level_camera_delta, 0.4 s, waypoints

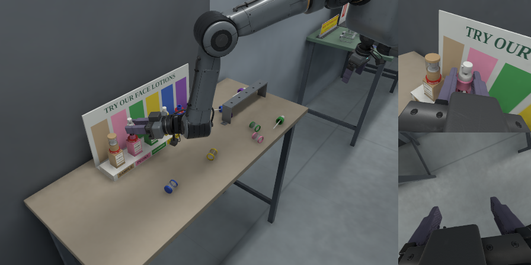R 696 678 1322, -2 98 20, 79 -11 61, 94. L -235 648 889, -97 17 17, 17 -1 98, 29. Base. Camera 1611, 0 60 80, 100 0 0

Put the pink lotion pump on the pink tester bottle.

R500500500 L501517499500500500490 B500500500
